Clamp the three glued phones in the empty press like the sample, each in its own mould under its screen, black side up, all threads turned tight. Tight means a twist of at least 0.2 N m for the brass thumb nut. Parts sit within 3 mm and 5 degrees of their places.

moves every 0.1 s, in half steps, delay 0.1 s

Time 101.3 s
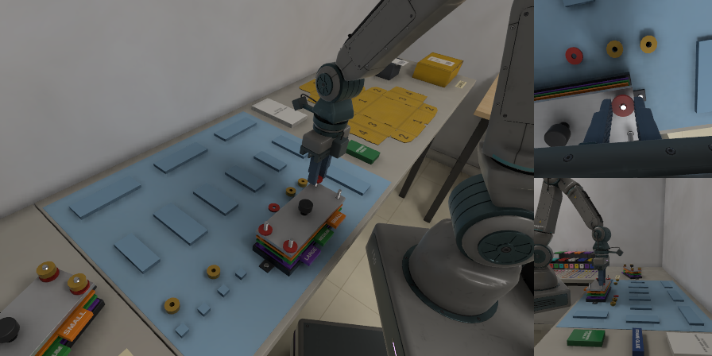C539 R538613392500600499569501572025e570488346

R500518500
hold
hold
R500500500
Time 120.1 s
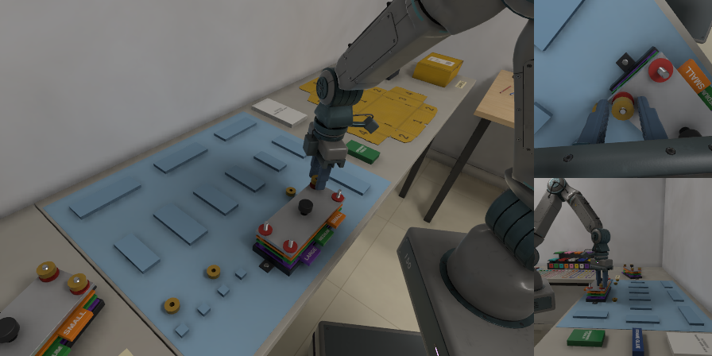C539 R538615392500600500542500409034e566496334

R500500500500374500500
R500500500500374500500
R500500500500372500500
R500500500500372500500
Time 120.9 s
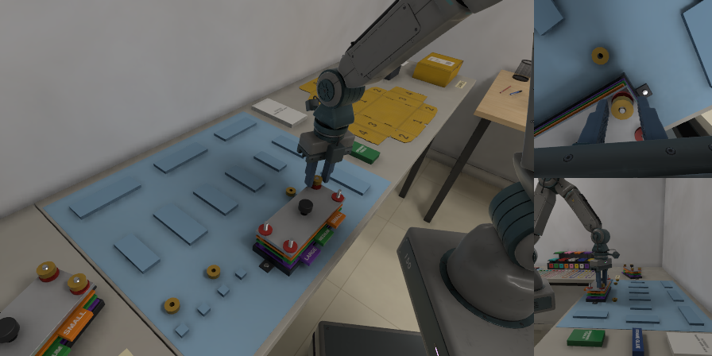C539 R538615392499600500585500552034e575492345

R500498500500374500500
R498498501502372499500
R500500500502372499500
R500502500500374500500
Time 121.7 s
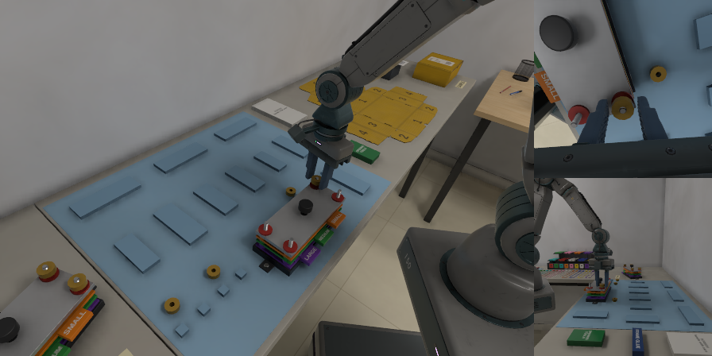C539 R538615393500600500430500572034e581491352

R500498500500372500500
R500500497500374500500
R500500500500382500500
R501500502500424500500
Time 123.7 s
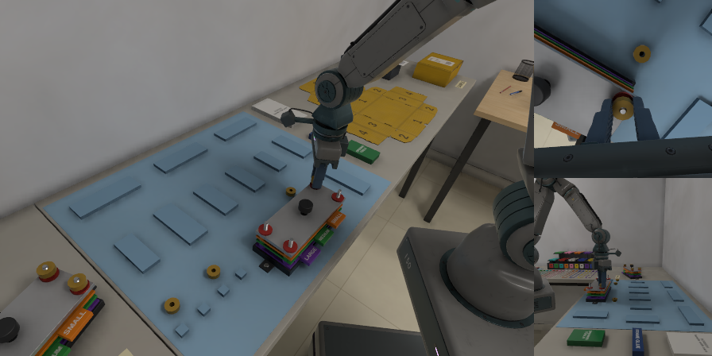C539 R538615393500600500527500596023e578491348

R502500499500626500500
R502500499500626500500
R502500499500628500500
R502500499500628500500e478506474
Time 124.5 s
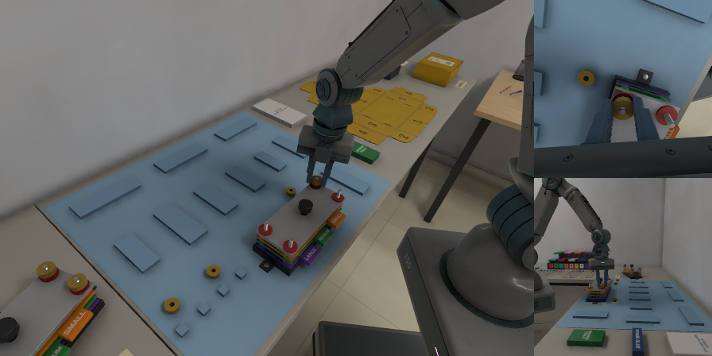C539 R538615392500600500593500462023e571493341

R500500500500628500500
R500500500500628500500
R500500500501628502500
R500500500500626500500e459524456
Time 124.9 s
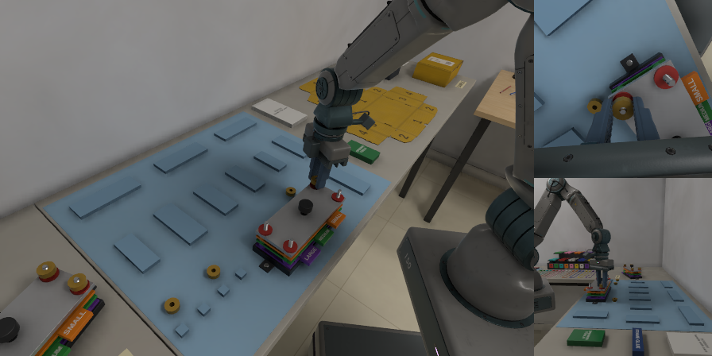C539 R538615392500600499528500404023e565496335

R500500500500626500500
R500500500500626500500
R501500502500628500500
R501500502500628500500
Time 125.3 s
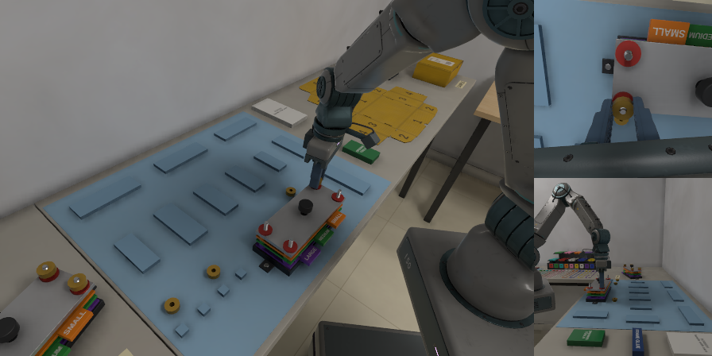C539 R538615392499600500443499418023e557501326

R501500502502618499500
R501500502502576499500
R501500502500532500500
hold
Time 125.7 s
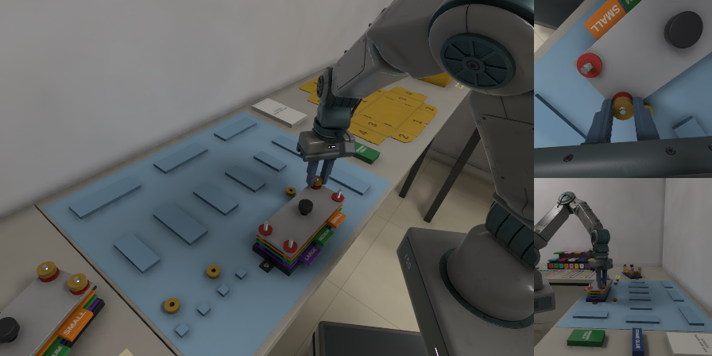C539 R537615392499600500404499472023e548509318

hold
R501500502500448500511
R501500502502398499500
R501500502500374500500
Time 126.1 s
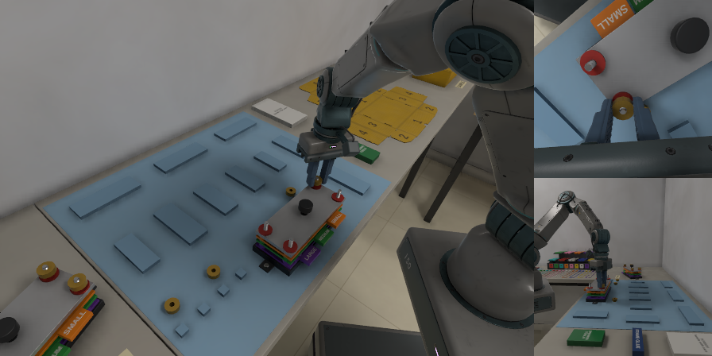C539 R538615392499600500412499453034e549508319

R499500498500374500500
R499498498500372500500
R500498500500372500500
R500500500500374500500
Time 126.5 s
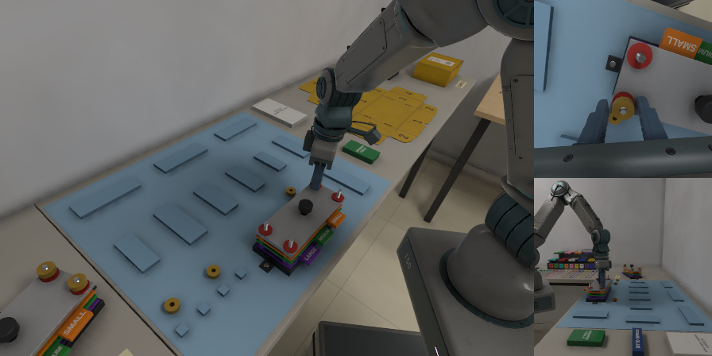C539 R538615392499600500482500402034e559500328

R500500500500374500500
R502500499500374500500
R500500500500372500500
R500500500500372500500
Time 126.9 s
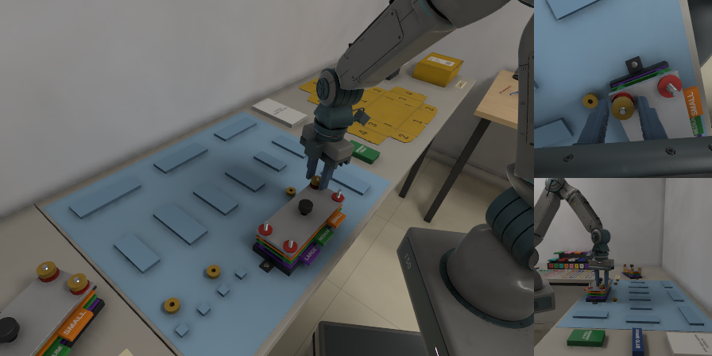C539 R538615392500600500574500433034e568494338

R500500500500374500500
R500500500500374500500
R500500500500374500500
R500498500500374500500
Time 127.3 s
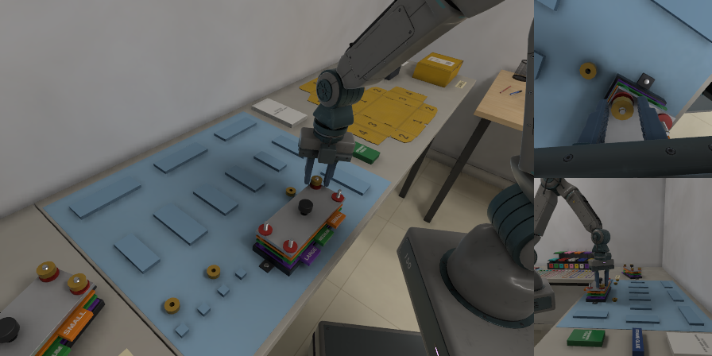C539 R538615392500600500599500516034e573493344

R500498500500374500500
R500500500500372500500
R498500501500372500500
R500500500500374500500
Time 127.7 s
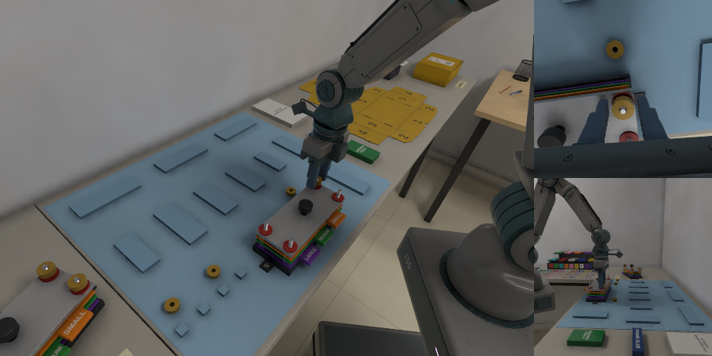C539 R538615392500600500549500587034e577492348

R500500500500374500500
R500500500500374500500
R500500500500374500500
R500500500500372500500
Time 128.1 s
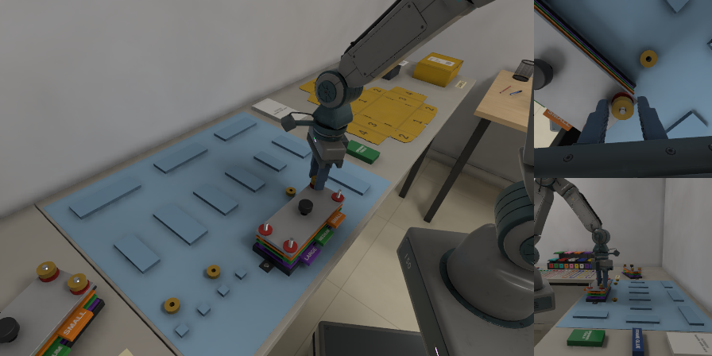C539 R538615393500600500463500593034e580491352

R500500500500372500500
R500500500501374502500
R500500500501374502500e509498508
R502500499500372500500
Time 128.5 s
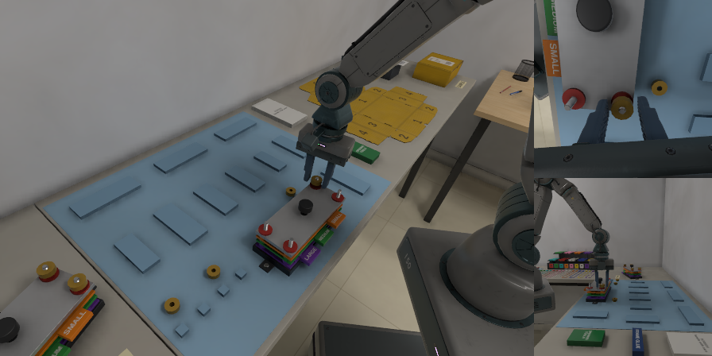C539 R538615393500600500408500540034e582491354

R499500498500380500500
R500500500500424500500
R500500500500470500500
hold
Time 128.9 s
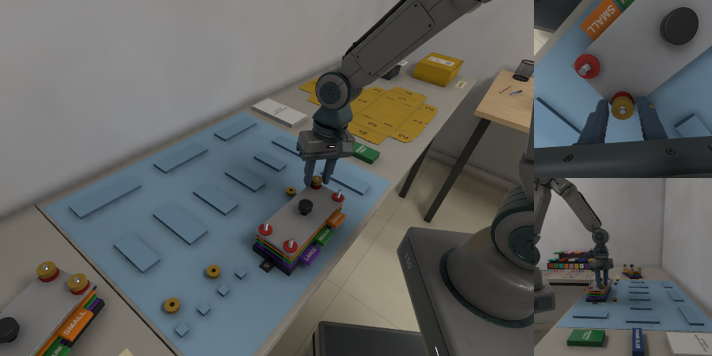C539 R538615393500600500404500473034e584491356

R500500500500500500500
R500498500500500500479
R500498500500504500500
R500500500500516500500
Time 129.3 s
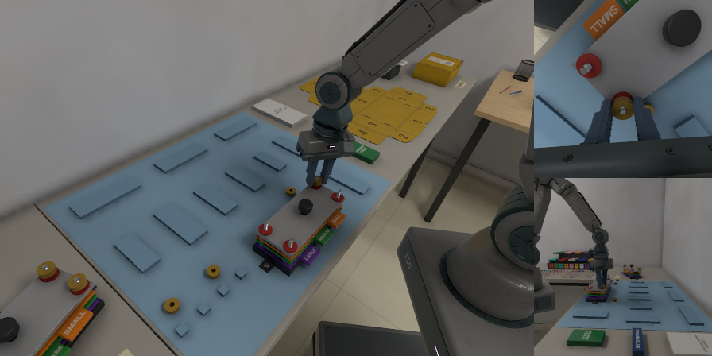C539 R538615393500600500404500473024e584491356

R500500500500556500500
R500500500500598500500
R500500500500622500500
R500500500500626500500
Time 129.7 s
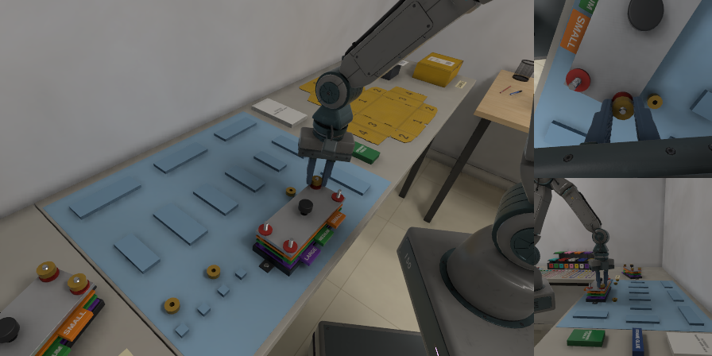C539 R538615392500600500402500520024e583491355

R500500500500626500500
R500500500500628500500
R500500500500628500500
R500500500500628500500
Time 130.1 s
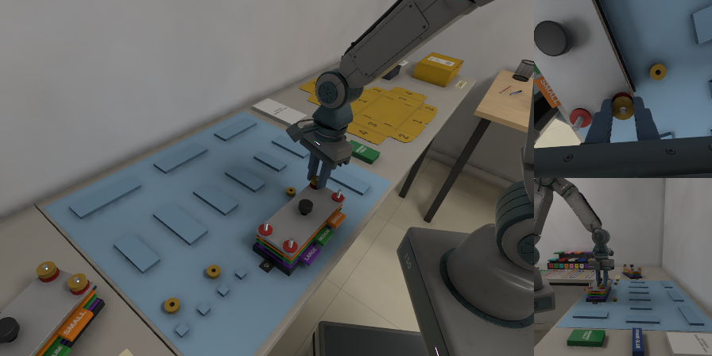C539 R538615392500600500454500589024e580491352

R501500502500626500500
R501500502500626500500
R501500502500628500500
R501500502500628500500
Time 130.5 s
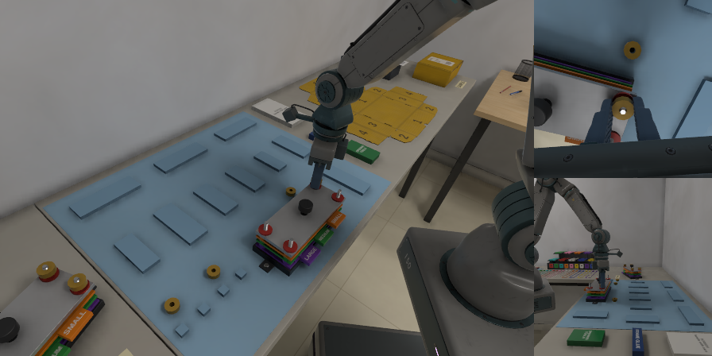C539 R538615392500600500551500586024e577492348

R500500500500628500500
R500500500500626500500
R500500500500626500500
R500500500500628500500e474508472
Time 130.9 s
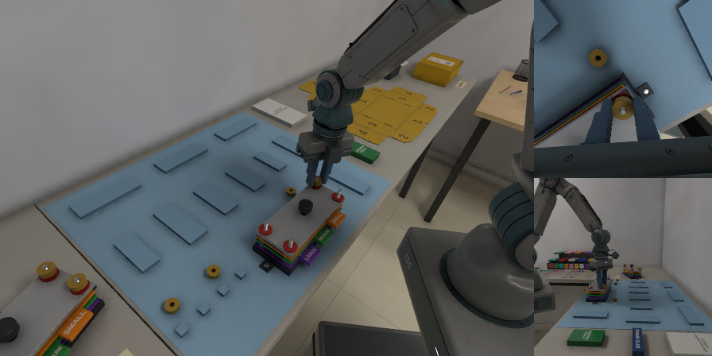C539 R538615392500600500597500525024e574492345

R500500500500628500500
R502500499500626500500
R502500499500626500500
R500500500500628500500
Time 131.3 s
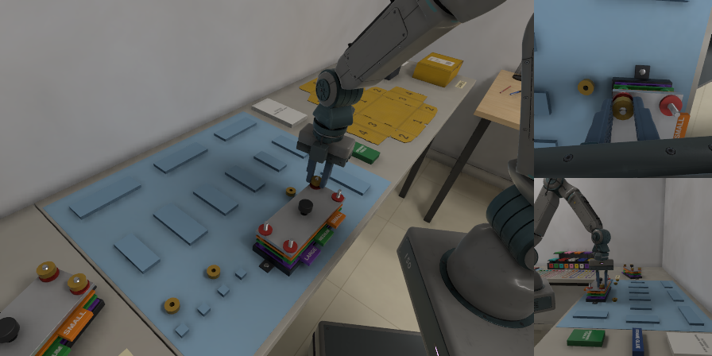C539 R538615392500600500580500440023e569494339

R500500500500628500500
R500500500500626500500
R500500500500626500500
R500500500500626500500
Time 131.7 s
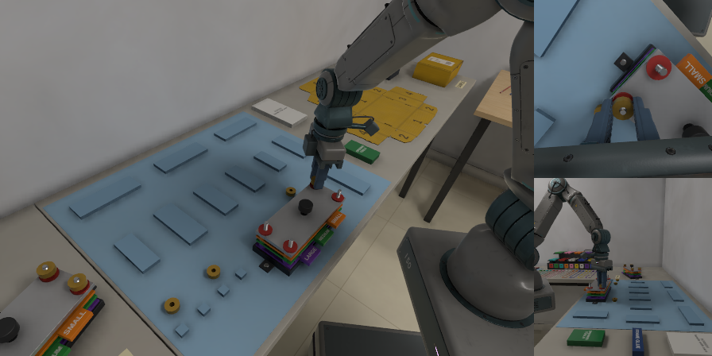C539 R538615392500600500491500400023e561498330

R500500500500628500500e451536452
R501500502500628500500
R501500502500626500500
R501500502500618500500
